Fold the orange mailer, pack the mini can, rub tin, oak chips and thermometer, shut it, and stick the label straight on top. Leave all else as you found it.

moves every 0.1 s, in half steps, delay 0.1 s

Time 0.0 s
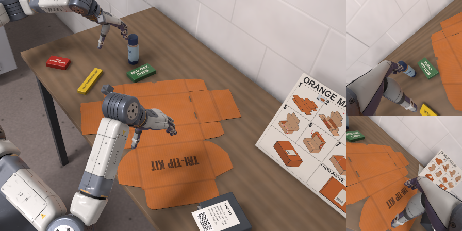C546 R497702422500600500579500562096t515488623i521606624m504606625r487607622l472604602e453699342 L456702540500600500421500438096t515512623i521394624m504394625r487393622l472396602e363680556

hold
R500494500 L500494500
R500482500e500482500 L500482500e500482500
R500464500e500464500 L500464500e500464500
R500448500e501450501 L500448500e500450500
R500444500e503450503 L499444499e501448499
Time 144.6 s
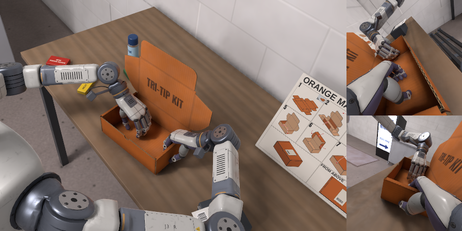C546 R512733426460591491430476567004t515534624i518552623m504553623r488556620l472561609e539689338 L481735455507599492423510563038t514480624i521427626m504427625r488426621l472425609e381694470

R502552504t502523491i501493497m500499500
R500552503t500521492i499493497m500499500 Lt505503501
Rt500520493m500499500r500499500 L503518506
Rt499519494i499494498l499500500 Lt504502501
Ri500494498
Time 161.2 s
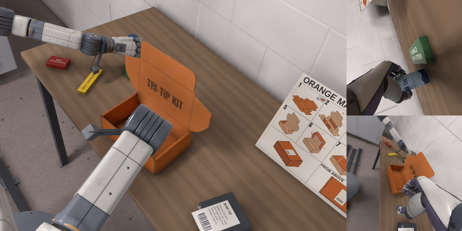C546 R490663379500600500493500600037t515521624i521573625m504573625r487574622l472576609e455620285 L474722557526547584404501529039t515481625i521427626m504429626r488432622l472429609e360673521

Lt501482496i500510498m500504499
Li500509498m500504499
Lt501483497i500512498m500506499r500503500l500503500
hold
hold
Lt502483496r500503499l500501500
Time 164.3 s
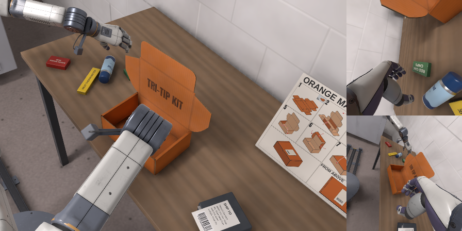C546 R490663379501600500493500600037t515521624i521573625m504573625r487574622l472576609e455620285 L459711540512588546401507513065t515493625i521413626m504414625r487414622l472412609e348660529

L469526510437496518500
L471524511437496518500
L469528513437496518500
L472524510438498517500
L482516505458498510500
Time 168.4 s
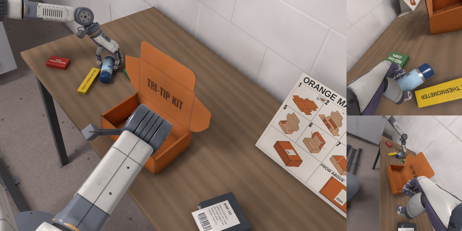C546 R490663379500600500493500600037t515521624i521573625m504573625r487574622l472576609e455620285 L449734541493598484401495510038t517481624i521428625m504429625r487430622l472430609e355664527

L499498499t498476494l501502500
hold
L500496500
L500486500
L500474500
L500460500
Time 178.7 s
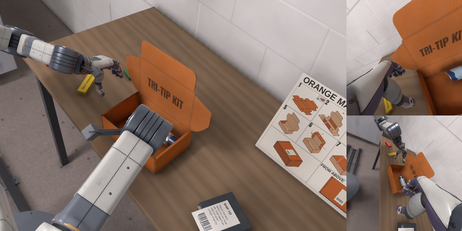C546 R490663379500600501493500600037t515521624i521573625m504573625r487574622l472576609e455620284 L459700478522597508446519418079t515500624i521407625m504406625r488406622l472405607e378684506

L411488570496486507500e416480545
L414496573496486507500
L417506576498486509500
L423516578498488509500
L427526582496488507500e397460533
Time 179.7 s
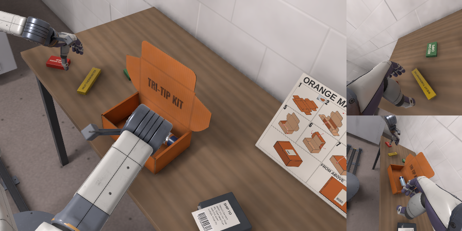C546 R490663379500600501493500600037t515521624i521573625m504573625r487574622l472576609e455620285 L420707517509600504465507407079t515500624i521407625m504406625r488406622l472405607e332668523

L434540586496488507500
L433540588496488507500
L431540586496486507500
L431540586496486507500
L436536582497488506500
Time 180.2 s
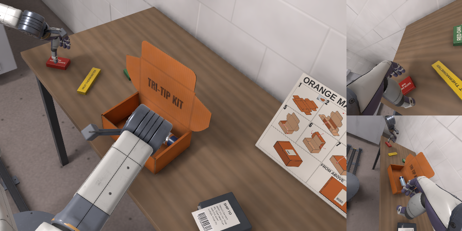C546 R490663379500600500493500600037t515521624i521573625m504573625r487574622l472576609e455620285 L403717538502600501474502403079t515500624i521407625m504406625r488406622l472405607e315653524

L457524556497492503500
hold
hold
hold
hold
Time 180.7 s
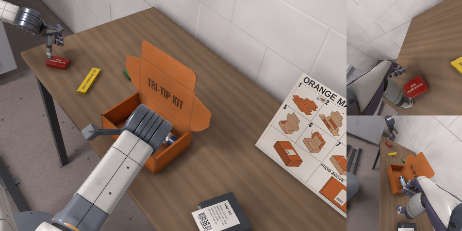C546 R490663379500600500493500600037t515521624i521573625m504573625r487574622l472576609e455620285 L396721547500600500479500402079t515500624i521407625m504406625r488406622l472405607e311646525

hold
L500524500
L499548499
L498562496e510532495
L500558497
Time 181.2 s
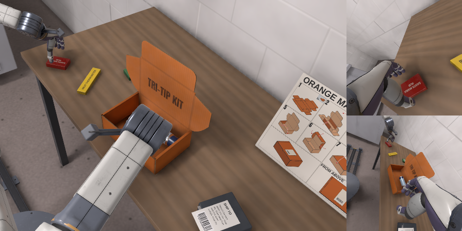C546 R490663379500600500493500600037t515521624i521573625m504573625r487574622l472576609e455620285 L396727547500600500479500402079t515500624i521407625m504406625r488406622l472405607e312649524

L500548500
L500538500
L499522499
hold
hold
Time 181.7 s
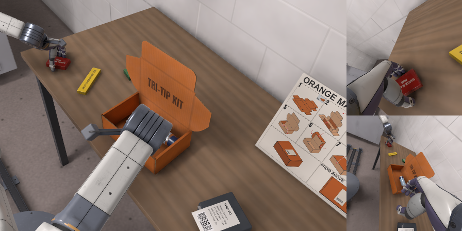C546 R490663379500600500493500600037t515521624i521573625m504573625r487574622l472576609e455620285 L396736546500600500479500402079t515500624i521407625m504406625r488406622l472405607e313655523

hold
Lt500488500i500511500m500512500r500512500l500511502
Li500512500
Lt500489500i500511500m500512500r500512500l500511501
Lt500490500i500511500m500512500r500512500l500512500
Lt500490500i500510500m500510500r500510500l500506500
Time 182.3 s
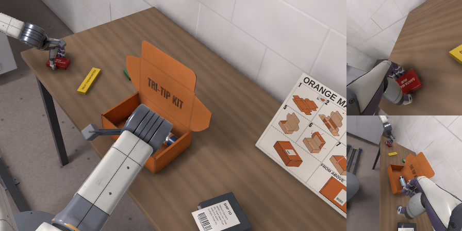C546 R490663379500600500493500600037t515521624i521573625m504573625r487574622l472576609e455620285 L396736546500600500479500402055t515489624i521419626m504419625r488418622l472417609e313655523

Lt500502500i500501500m500499500r500505500l500506500
Lt500496499i500500499m500499499r500501500l500501500
Lt500491499i500502499m500500499
Lt500487499i500505499m500503499r500502499
hold
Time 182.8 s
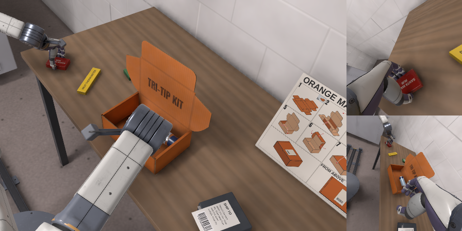C546 R490663379500600500493500600037t515521624i521573625m504573625r487574622l472576609e455620285 L396736546500600500479500402052t515488624i521421625m504421625r488423622l472424609e313655523

Lt500488499i500508499m500505499l500502500
hold
hold
L500468500
L501438499
L510420493501502501500
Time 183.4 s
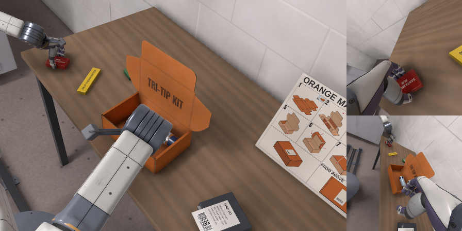C546 R490663379500600500493500600037t515521624i521573625m504573625r487574622l472576609e455620285 L396733546500600500479500402051t516488624i521422625m504422625r488423621l472426609e313654523

L519430479500504500500
L538446459500510500500
L554462441500514500500
L569474428500518500500
L575478422500520500500e555560499
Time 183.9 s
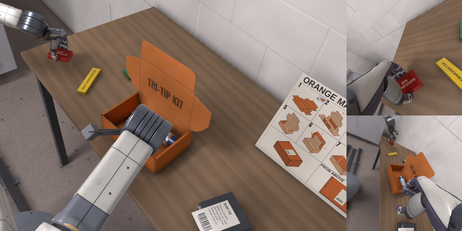C546 R490663379500600500493500600037t515521624i521573625m504573625r487574622l472576609e455620285 L404719538500600500472500404051t516488624i521422625m504422625r488423621l472426609e314652524

L577480419500520500500
L576480418500520500500
L576480418500520500500
L576480418500520500500
L576482418500520500500t499488499
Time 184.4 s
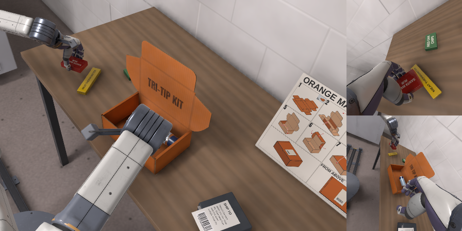C546 R490663379501600500493500600037t515521624i521573625m504573625r487574622l472576609e455620285 L422714518500600501456501410051t516488624i521422625m504422625r488423621l472426609e330667523

L574484419499520499500e588540484
L574486419499520499500
L576488420500520500500
L574492419500520500500
L576494418500520500500
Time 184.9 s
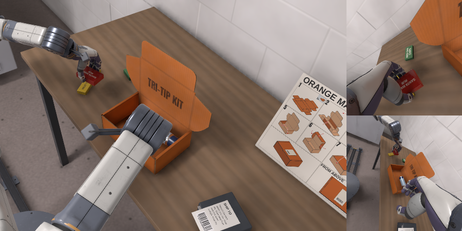C546 R490663379501600500493500600037t515521624i521573625m504573625r487574622l472576609e455620285 L441711498500600500442500419051t515488624i521422625m504423625r488423621l472426609e352678518

L576498418500520500500e589518465
L576500418500520500500e589512465
L577500419499520499500e586508462
L576500418499520499500
L576498418499520499500
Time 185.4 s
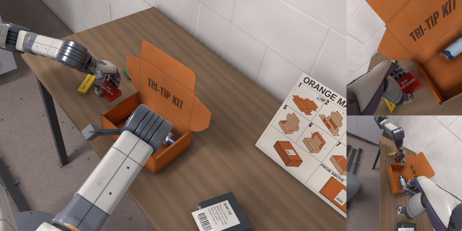C546 R490663379500600500493500600037t515521624i521573625m504573625r487574622l472576609e455620285 L459710478500600500429500430051t515488624i521422625m504423625r488423621l472426609e374683510

L576500418500520500500
L576498418500520500500
L572500422500520500500e569490452
L546498450e544488470
hold
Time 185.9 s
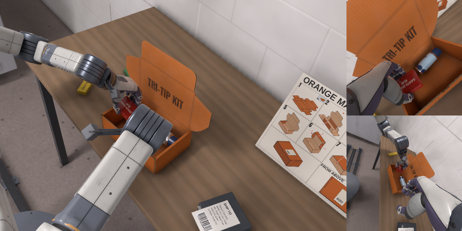C546 R490663379500600500493500600037t515521624i521573625m504573625r487574622l472576609e455620285 L478710459500600500418500442051t515488624i521422625m504423625r488423621l472426609e393683497

hold
L497500503
hold
L500516500
L500546500
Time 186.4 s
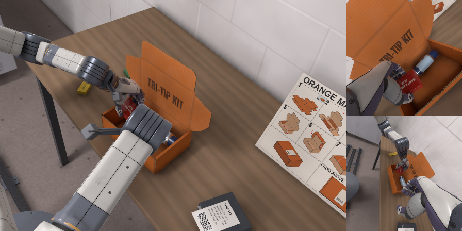C546 R490663379500600500493500600037t515521624i521573625m504573625r487574622l472576609e455620285 L478710458500600500418500443051t515488624i521422625m504423625r488423621l472426609e395682495

L497572500500502500500
L496580499
L497576500
L499572499e484518494
L499558499e488512495
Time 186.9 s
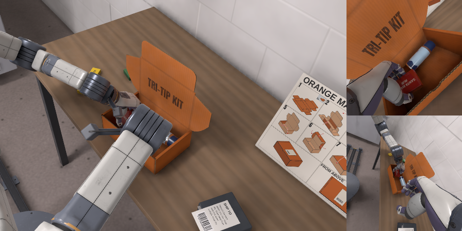C546 R490663379500600500493500600037t515521624i521573625m504573625r487574622l472576609e455620284 L478727458500600500417500444051t515488624i521422625m504423625r488423621l472426609e391687493

L499544499t498488499r500502500e491510495
L499526499e493506496
hold
L500502500
hold
